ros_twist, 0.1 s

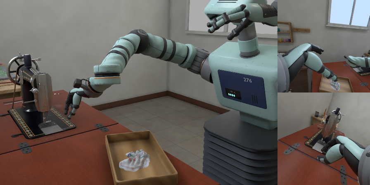R 743 -237 94, 43 -14 -89, -4 -99 14, 9, tips 13 24 104, 13 55 105, 5 36 62. L 506 158 360, 31 -77 -56, -94 -17 -29, 81, tips 13 10 103, 18 -89 104, 3 -89 105. Camera 1015 551 390, -55 -79 -27, -82 58 -1

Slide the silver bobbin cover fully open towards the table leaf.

right_twist: {linear: {x: 0.057, y: -0.222, z: -0.078}, angular: {x: 0.01, y: 0.01, z: -0.08}}
right_gripper: {position: 0.009}
right_thumb: {thumb_x: 0.000, thumb_y: 0.000, thumb_z: 0.000}
right_index: {index_x: 0.000, index_y: 0.000, index_z: 0.000}
right_middle: {middle_x: 0.000, middle_y: 0.000, middle_z: 0.000}
left_twist: {linear: {x: 0.004, y: -0.003, z: -0.001}, angular: {x: 0.00, y: 0.00, z: 0.00}}
left_gripper: {position: 0.081}
left_thumb: {thumb_x: 0.000, thumb_y: 0.000, thumb_z: 0.000}
left_index: {index_x: 0.000, index_y: 0.000, index_z: 0.000}
left_middle: {middle_x: 0.000, middle_y: 0.000, middle_z: 0.000}
